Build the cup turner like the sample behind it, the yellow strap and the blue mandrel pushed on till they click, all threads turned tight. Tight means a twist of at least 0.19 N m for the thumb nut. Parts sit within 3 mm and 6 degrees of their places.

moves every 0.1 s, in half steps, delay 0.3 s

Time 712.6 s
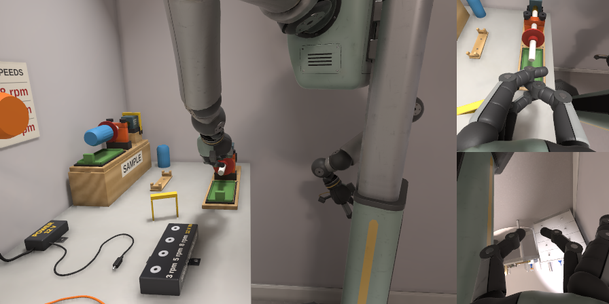C516 R624631486560578480546487588025t500478645i523602629m500521646r477601631e657530492 L493565448505563577600501492000t500494637i523512639m500487648r477512639e486469338

L504528507t500505503i500494503m500507499r500494503
Lt500505502i500495502m500504500r500495502
Lt500500499i500499500m500504499r500499500
L501498502t500497498i500500499m500505498r500500499
Lt500483490i500509495m500512494r500509495
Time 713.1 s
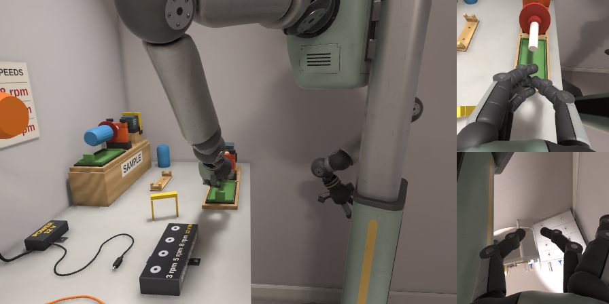C516 R624631486560578480546487588025t500478645i523602629m500521646r477601631e657530492 L493579451506563577600501492000t500506644i523498646m500491648r477498646e479477344

Lt500478486i500511494m500515492r500512494
L500498504t500485491i500506497m500512494r500506497
Lt500495497i500499501m500509496r500499501
L502500503t500503501i500493504m500507498r500493504
Lt500506502i500492504m500505499r500492504
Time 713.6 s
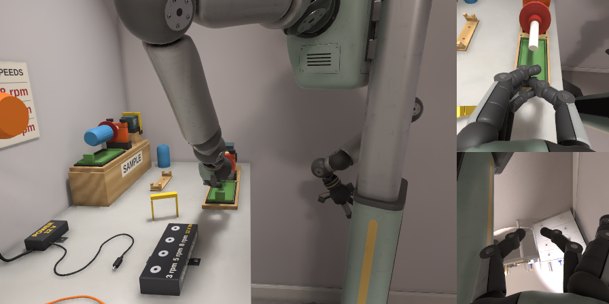C516 R624631486560578480546487588025t500478645i523602629m500521646r477601631e657530492 L493579451505563577600501492000t500500640i523506641m500490648r477506642e479477345

Lt500504501
hold
B501497504
L501498502 B504486517
B509472535
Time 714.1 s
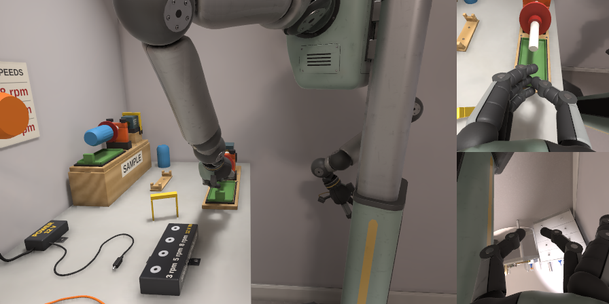C516 R624631486560578480546487588025t500478645i523602629m500521646r477601631e657530492 L493579452505563577600501492000t500506642i523498646m500492648r477498646e479477345

Lt500499500 B513461548
B514459550
B511464543
B507478527
hold
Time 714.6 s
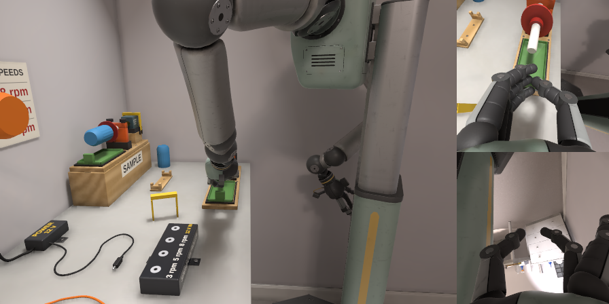C516 R623631507562578488534487593025t500478645i523602629m500521646r477601631e654530515 L497578456495564577600501505000t500506643i523498646m500492648r477498646e496478347

Lt500499500m500503499
hold
hold
hold
Lm500504498
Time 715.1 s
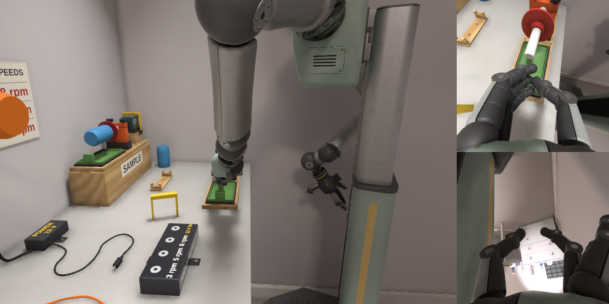C516 R621630513563578491530486594025t500478645i523602629m500521646r477601631e652530524 L497579455492563577600501510000t500506643i523498646m500492648r477498646e503477348

hold
hold
hold
hold
L503482501t500502501i500497501m500500499r500497501
